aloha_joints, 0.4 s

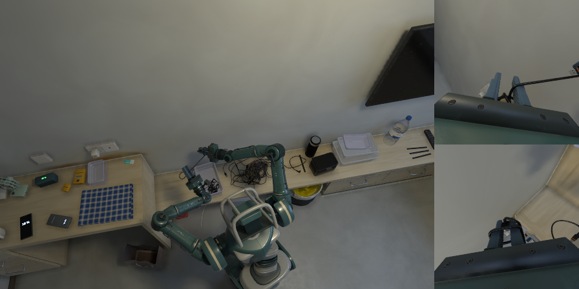R joints 133 21 -144 101 166 21 87, 626 -43 412, 79 54 -30, -48 24 -85, 14. L joints 106 30 -118 122 -22 -103 61, 531 106 485, 89 6 45, 39 -62 -68, 25. Torso joints 151. Base. Camera -240 236 1998, 46 -21 -86, -52 -85 -7
[1.845, 0.517, -2.056, 2.132, -0.389, -1.798, 1.061, 0.23, 2.315, 0.370, -2.522, 1.763, 2.901, 0.363, 1.525, 0.13, 0.151, 0.000, 0.000, 0.000]

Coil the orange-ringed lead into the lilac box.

[1.841, 0.518, -2.053, 2.132, -0.391, -1.796, 1.058, 0.19, 2.285, 0.406, -2.520, 1.747, 2.854, 0.353, 1.509, 0.00, 0.152, 0.000, 0.000, 0.000]
